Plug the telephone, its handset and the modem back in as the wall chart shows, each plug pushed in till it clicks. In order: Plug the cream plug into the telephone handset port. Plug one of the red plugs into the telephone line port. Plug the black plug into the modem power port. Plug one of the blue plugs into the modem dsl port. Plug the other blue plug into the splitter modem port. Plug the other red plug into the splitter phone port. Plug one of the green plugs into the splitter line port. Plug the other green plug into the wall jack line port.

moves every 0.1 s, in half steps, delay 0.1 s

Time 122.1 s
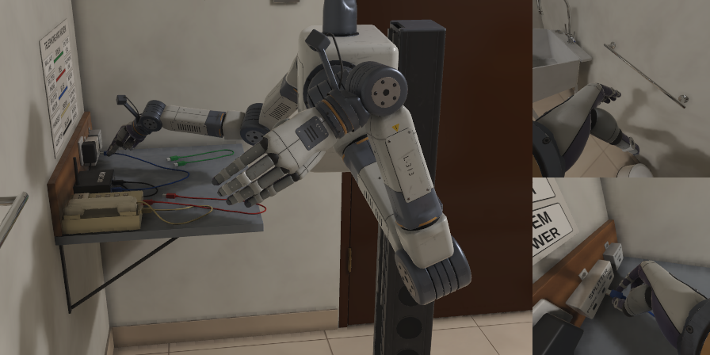C521 R377666756433573490485500599004t515533624i516558626m506545565r490542558l479541552e494635715 L489583483428557540544492590096t515512623i521394624m504394625r487393622l472396602e564632493

R496500502t501507498i500493498r500501500
R490500502m500500499r500501499l500501499
R489500501m500500498
R492500501r500500499
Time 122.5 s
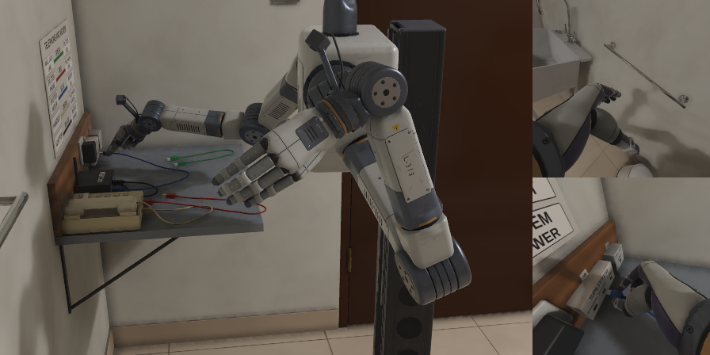C521 R376666756433573490485500599003t516533624i516558626m507545566r490542558l478541553e493635714 L489583483428557540544492590096t515512623i521394624m504394625r487393622l472396602e564632493

R493500499
hold
R496502499
R496500499
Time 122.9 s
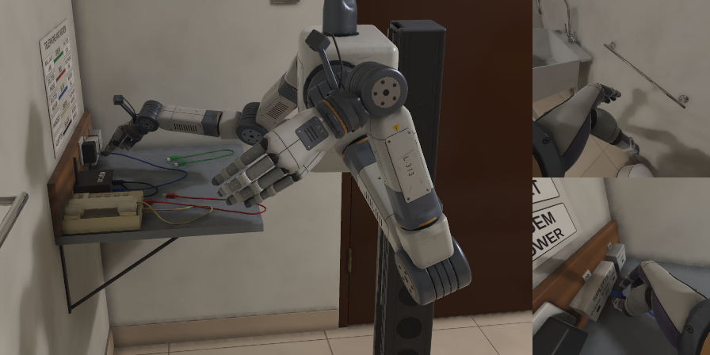C521 R375666756433573490485500599003t516533624i516558626m507545564r490542557l478542552e491634714 L489584483428557540544492590096t515512623i521394624m504394625r487393622l472396602e564632493

R493500496
R493500496
R493500496
R491500498t501509498i501491497m500500499r500501499l501500499
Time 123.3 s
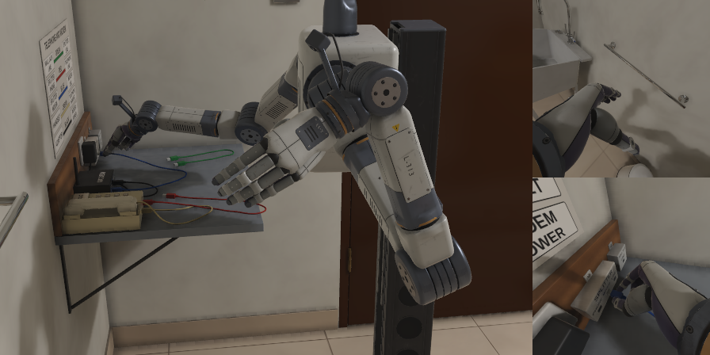C521 R374666756433573490485500599003t515533624i516558626m507545564r490542557l478542552e490634713 L489583483428557540544492590096t515512623i521394624m504394625r487393622l472396602e564632493

R491500498t502511497i502489496
Rt502512497i502487496r500501499l500500499
Rt503514496i503486495
Rt503515495i503484494
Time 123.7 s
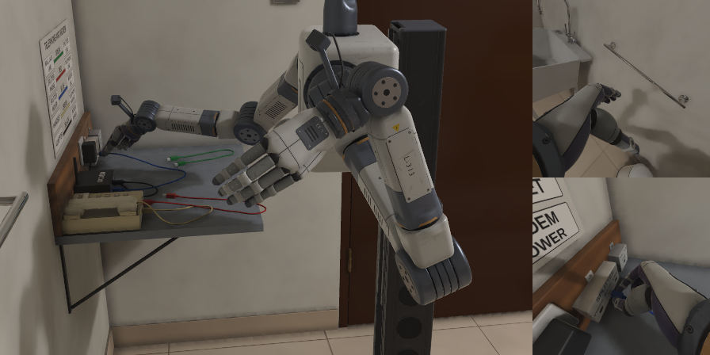C521 R373666756433573490485500599003t515534624i516558625m507545563r490543557l478542551e489634713 L489583483428557540544492590096t515512623i521394624m504394625r487393622l472396602e564632493

Rt503516495i503483493
Rr500500499
R494502495500502500500t504522492i504477490
R492502494500508500500t504523491i504476489
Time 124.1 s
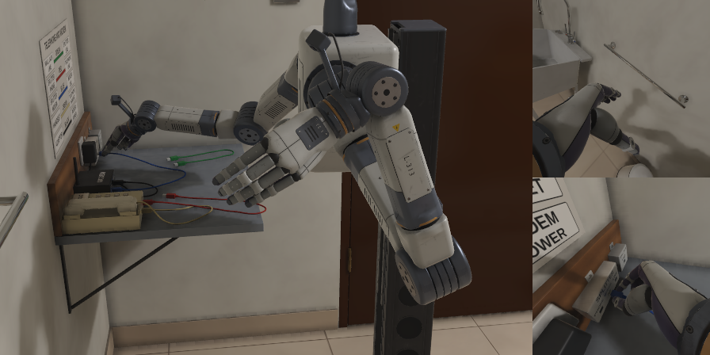C521 R373666756433573490485500599002t515534624i516558625m507545563r490543556l478541551e489634713 L489583483428557540544492590096t515512623i521394624m504394625r487393622l472396602e564632493

R488502492500514500500
R484502491500516500500
R482502490499514502500
R479502490
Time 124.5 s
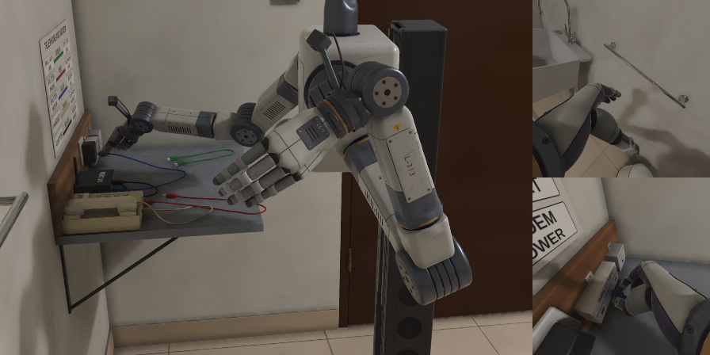C521 R373666756432574496493500600001t514535624i516558625m507545563r490543556l478541551e487634710 L490583483428557540544492590096t515512623i521394624m504394625r487393622l472396602e564632493

R479504490
R481504492
hold
Rt508521492
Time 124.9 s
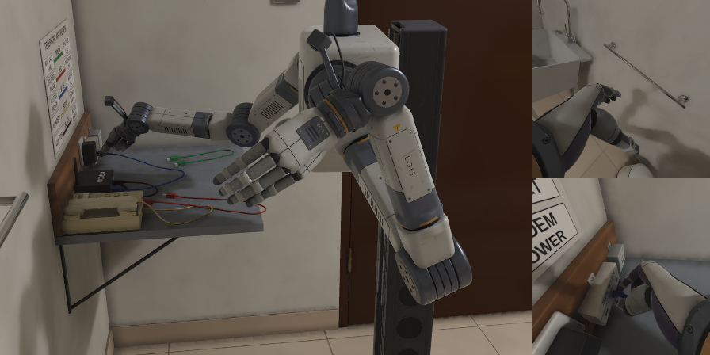C521 R371666755432573498497500600000t513536623i516558626m507545563r490543556l478541551e485633708 L490583483428557540544492590096t515512623i521394624m504394625r487393622l472396602e564632493

hold
hold
R494502498502490501500
R500500503502482501500
R502500504500484500500
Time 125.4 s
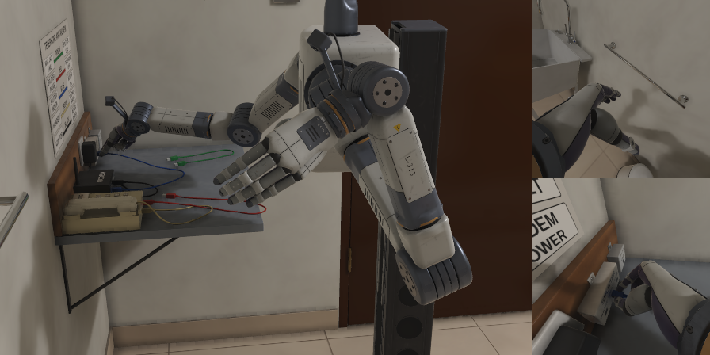C521 R372666756432573496493499600001t514536623i516559626m507545563r490543556l478541551e485634709 L490583483428557540544492590096t515512623i521394624m504394625r487393622l472396602e564632493

R503500503t505517494i503481492
R503500500t501506498i501493498
Rt499499500i500501500
Rt499497500i499503500
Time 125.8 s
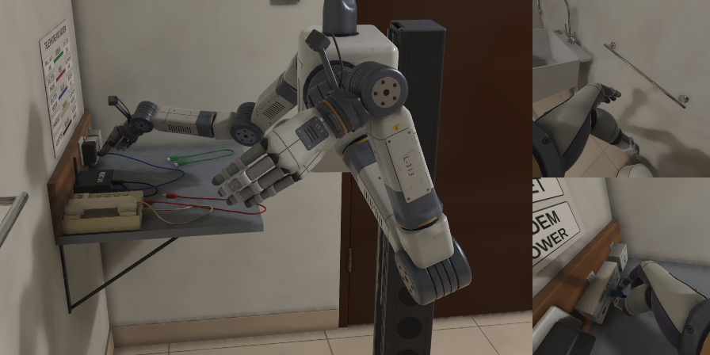C521 R372666756432573492488500599003t515535624i517559626m507545563r490543556l478541551e488634711 L489584483428557540543492590096t515512623i521394624m504394625r487393622l472396602e564632493

Rt499496500i499505500
Rt500492500i499508499m500500502r500498504l501499504
Rt500494500i499506499m499499507l500499503
Ri499503500m499500507r500498506l501498506
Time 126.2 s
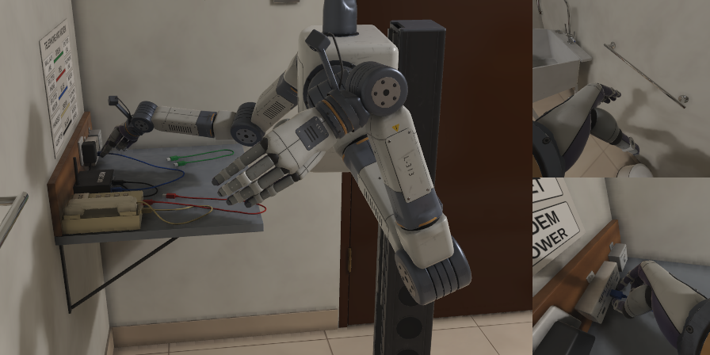C521 R372666756432573492488500599012t515528624i516566625m507544565r490542558l478541553e488634711 L489584483428557540544492590096t515512623i521394624m504394625r487393622l472396602e564632493

R503496500m500500506l500499503
R515478497m500501503r500500504l500500503
R533462489t500499501m500500502r500500502l500500502
R554472465500504500500m500500502r500500502
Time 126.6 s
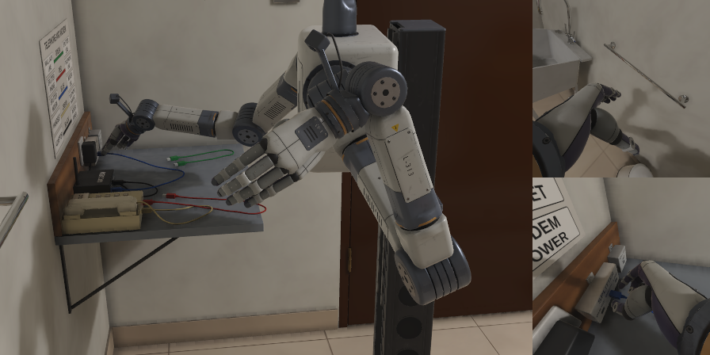C521 R374663755432573492489500599015t515526624i515568626m506544572r490541563l478540557e489634712 L489584483428557540544492590096t515512623i521394624m504394625r487393622l472396602e564632493

R568494439498506499500r500500502l501500501e570542504
R572510425500506497500m500500502l501500501e572544496
R572512422500506497500e569542490
R573514420500506497500e567540481
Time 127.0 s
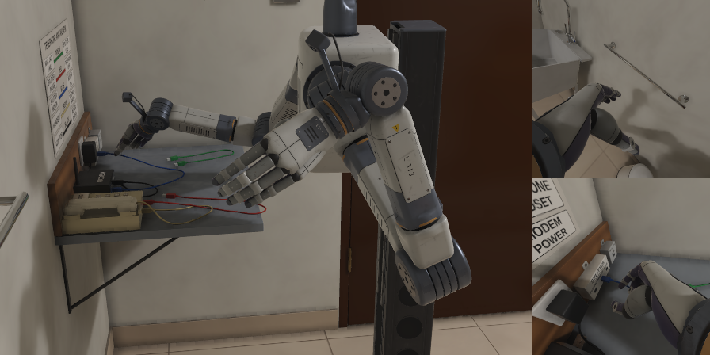C521 R388662744433574495492500600016t515525625i515568626m506544574r490541566l479539559e502642713 L489584483428557540543492590096t515512623i521394624m504394625r487393622l472396602e564632493

R573512423498506499500e564538478
R575512422500506500500e560534475
R574514419501508498500e557532473
R573512420500508497500
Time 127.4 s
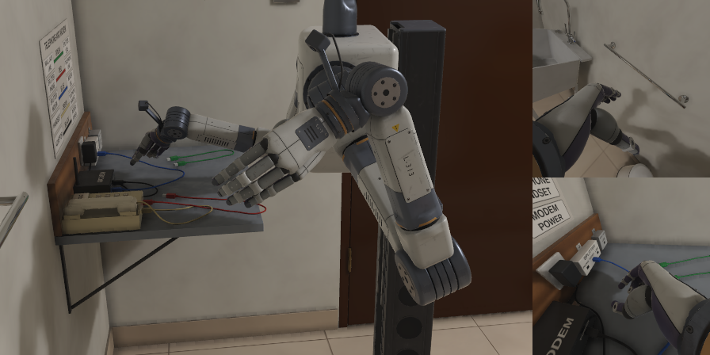C521 R403664728433574498497500600016t515525625i515568626m506544574r490541566l479539559e515649709 L489584483428557540543492590096t515512623i521394624m504394625r487393622l472396602e564632493

R573512420500506497500
R573510420498506499500
R574510419498506499500e551524462
R574508419500508497500e548520462
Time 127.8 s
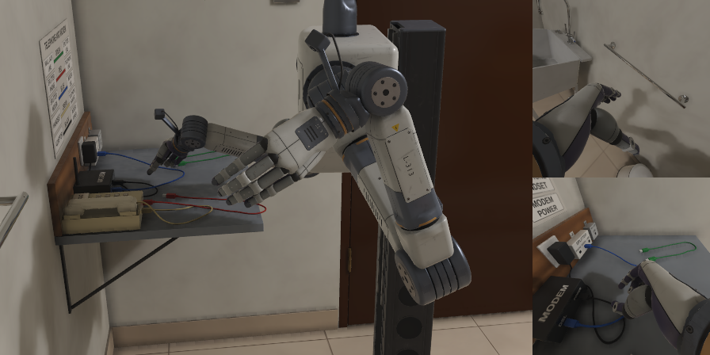C521 R418666712434575501502500600016t515525625i515568626m506544574r490541566l479539559e526655702 L489584483428557540543492590096t515512623i521394624m504394625r487393622l472396602e564632493

R573510420500508497500e545516462
R569510425500506497500
R563508433500506497500
R548506447
